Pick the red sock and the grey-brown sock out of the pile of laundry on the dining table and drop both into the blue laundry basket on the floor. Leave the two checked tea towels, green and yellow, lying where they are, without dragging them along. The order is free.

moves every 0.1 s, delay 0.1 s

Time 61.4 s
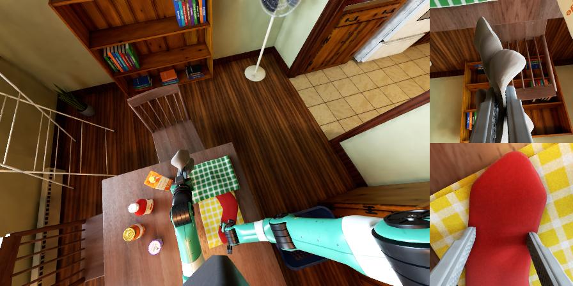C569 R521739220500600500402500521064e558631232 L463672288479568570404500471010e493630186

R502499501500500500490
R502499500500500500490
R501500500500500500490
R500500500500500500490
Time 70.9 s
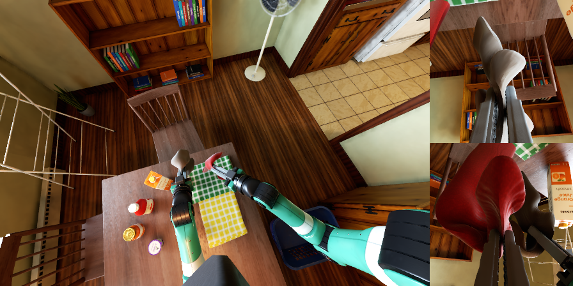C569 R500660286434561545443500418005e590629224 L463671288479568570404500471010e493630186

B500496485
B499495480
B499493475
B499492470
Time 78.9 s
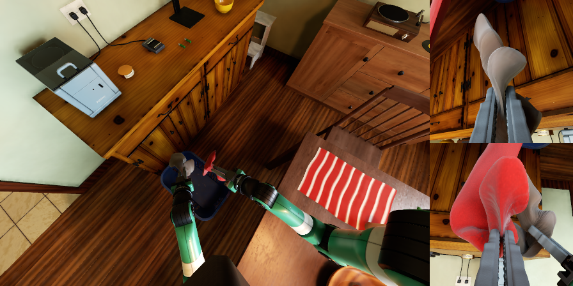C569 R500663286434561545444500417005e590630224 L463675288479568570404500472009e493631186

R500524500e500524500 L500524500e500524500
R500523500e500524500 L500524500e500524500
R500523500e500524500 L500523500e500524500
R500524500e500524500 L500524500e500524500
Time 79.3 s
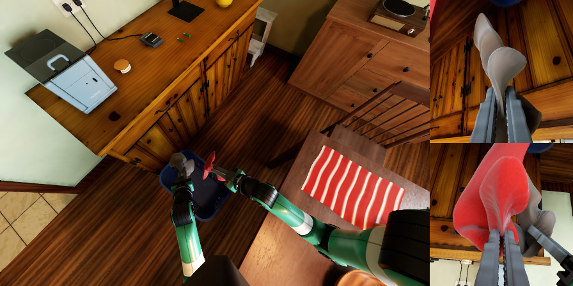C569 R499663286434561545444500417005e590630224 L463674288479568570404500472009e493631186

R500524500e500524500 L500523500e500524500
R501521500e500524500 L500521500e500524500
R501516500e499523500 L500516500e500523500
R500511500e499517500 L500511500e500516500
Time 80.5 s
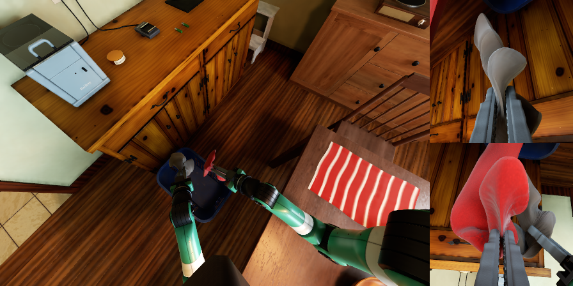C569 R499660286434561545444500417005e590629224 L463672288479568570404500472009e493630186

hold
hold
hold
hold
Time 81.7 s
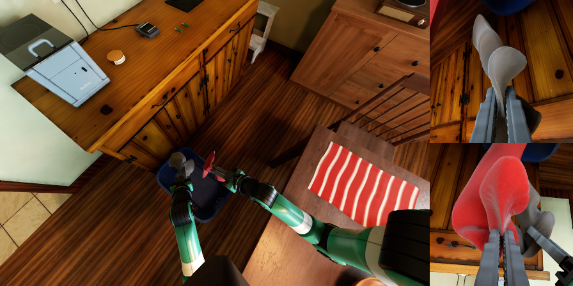C569 R499662285435562543445500417005e589629225 L462674288479569569404500471009e493630187

R485557483494493487500 L478553494493495498500
R484561481493493486500 L477554493493495498500
R483563480493492485500 L479551493493495497500
R484562480492492484500 L481546494494495498500
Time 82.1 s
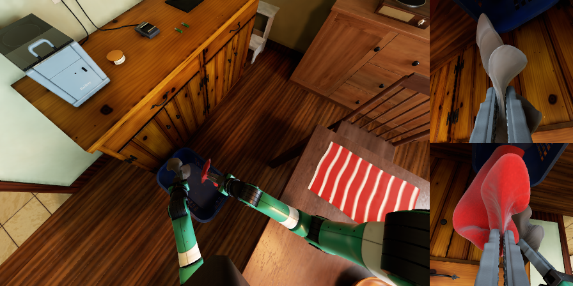C569 R493682280442574535451502413005e583631231 L454692286477574563406500465009e489628193

R485560480491492483500 L484538495495496498500
R487557481491493483500 L488530495495497499500
R488552482491494483500 L492521495496498499500
R489547484492494484500 L495513496
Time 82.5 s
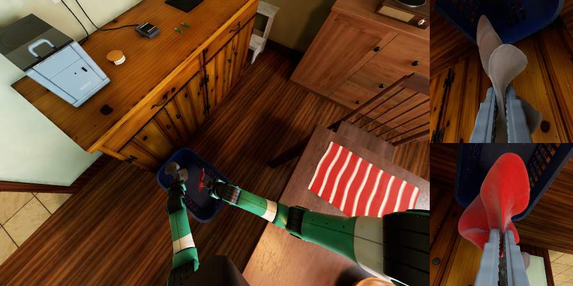C569 R488704272456587522460502408005e569632238 L448707284476579557408500461010e483623203

R491540487493495486500 L498506498499499499500
R493534488494495489500
R495527490496496492500
R497522492497497493500
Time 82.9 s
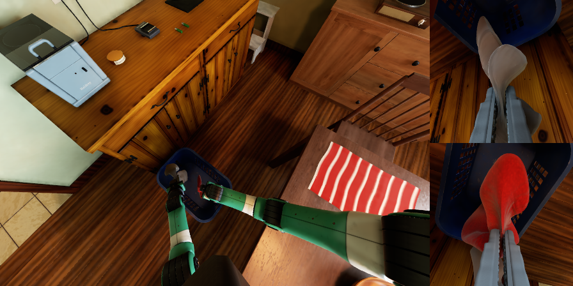C569 R484720267471595511466501406005e550628244 L447710283476580555409500460010e481620208

R498515494498498495500 L500501500500499500500
R499509496
R501504498499499499500 L500500500
hold
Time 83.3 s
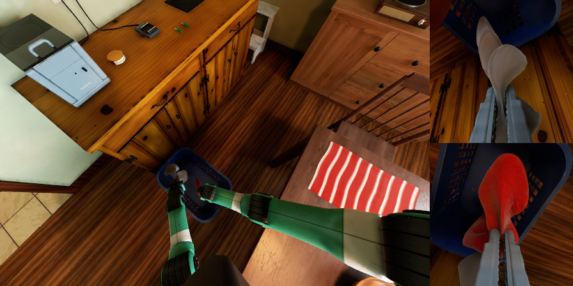C569 R482726265477597508469500405005e538623247 L447710283475580555409500459010e481620208

hold
hold
hold
hold
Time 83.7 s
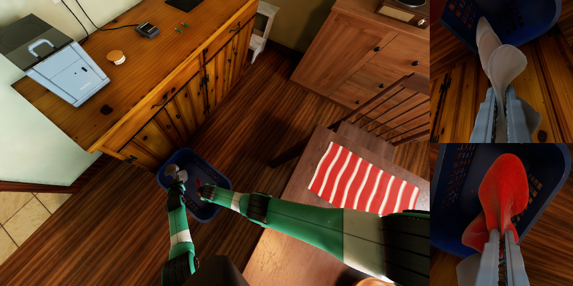C569 R483726265477597507469500405005e538623247 L447710283476580555409500459010e481620208

hold
hold
R500501500500500499540 L500500500500500500540
R500501500500500499540 L500500500500500500540
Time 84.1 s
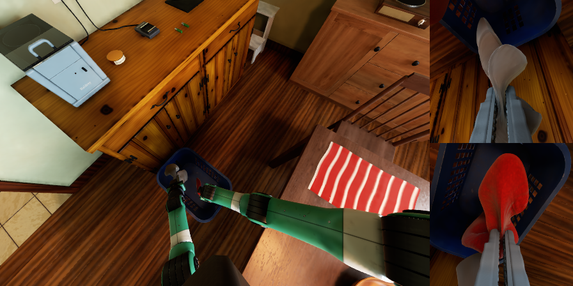C569 R483726265477597507469500405005e538623247 L447710283476580555409500459010e481620208

R499500500500499500540 L500500500500500500540
R500500500500499500540 L500500500500500500540
R501500500500500500540 L500500500500500500540
R500500500500500500536 L500500500500500500533
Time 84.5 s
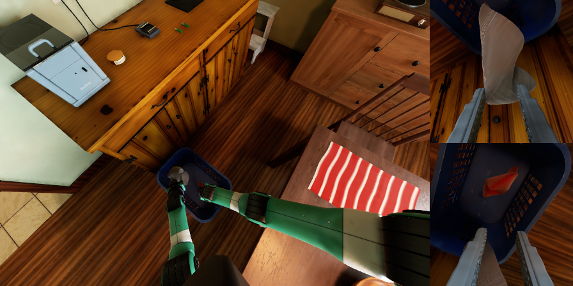C569 R483726265477597507470500405044e537622247 L447710283476580555409500459047e481620208

hold
R500500500
hold
R500498501 L499498500
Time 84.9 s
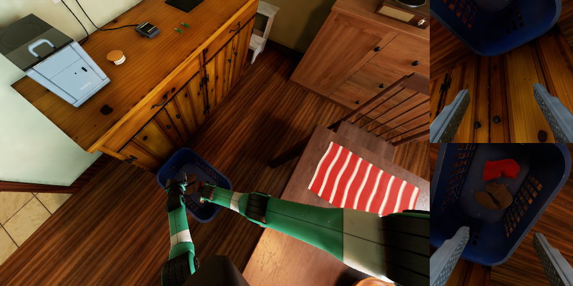C569 R483726265477597507470500405080e537622247 L447710283476580555409500459080e481620208

R500496501 L499495500
R500491501 L498488500
R500485501500500501500 L498481499
R500480501501500504500 L497471498
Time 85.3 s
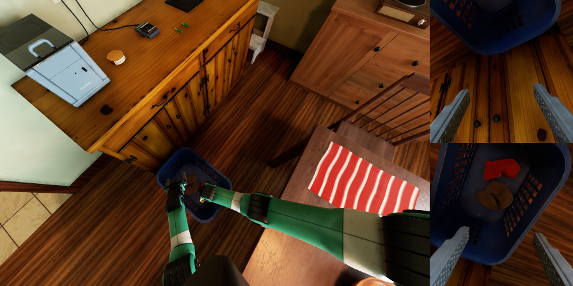C569 R483725265477597507470500405080e539624247 L447708283476580555409500459080e482621205

R501476502503500508500 L497463497
R500471503504500512500 L497455497501500501500
R500466504505500515500 L496452497503500501500
R499461504506500516500 L496458497504500502500
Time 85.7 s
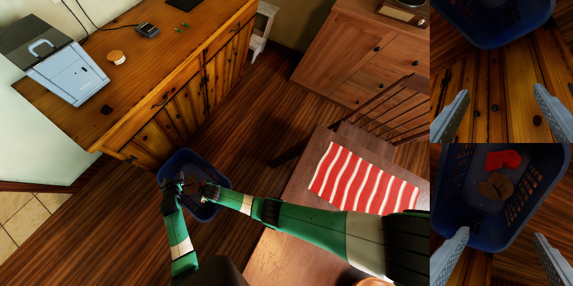C569 R483716266469595510470500405080e552629243 L446696282476580555409500459080e485626196

R500458504506500516500 L497468498504500502500
R500463504505500513500 L498481499503500502500
R501472503504501510500 L499491500
R500484502
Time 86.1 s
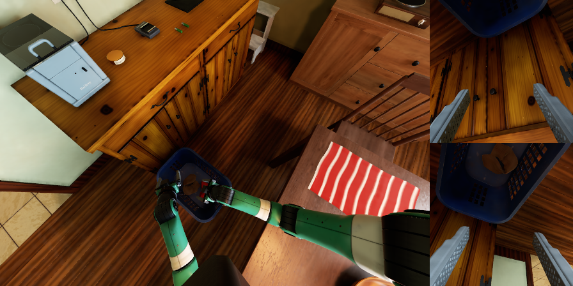C569 R483702267452587515470501405080e567632238 L445683281474577558409500459080e487628191

hold
R499498501
L500500501
hold
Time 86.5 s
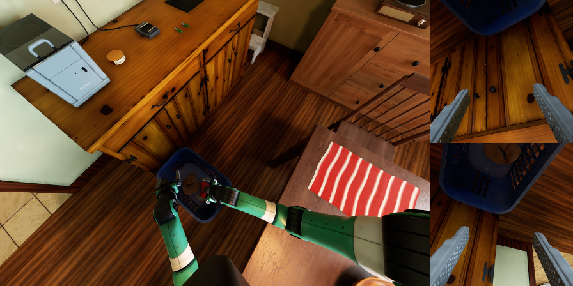C569 R483698268448584518469501405080e570632237 L444682281474577559409500459080e487628191

hold
hold
hold
R499499500
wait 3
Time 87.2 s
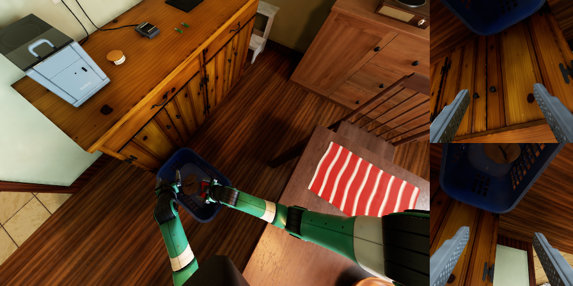C569 R482698268448584518469501405080e570632237 L444682282474577559409500459080e487628191

hold
hold
hold
hold
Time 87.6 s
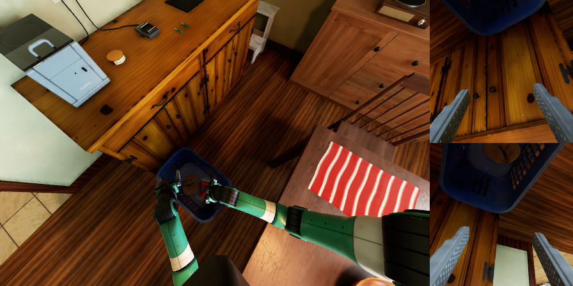C569 R482698268448584518469501405080e570632237 L444682282474577559409500459080e487628191

hold
hold
hold
hold
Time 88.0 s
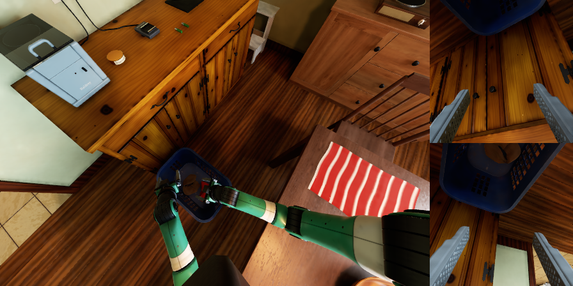C569 R482698268448584518469501405080e570632237 L444682282474577559409500459080e487628191

done
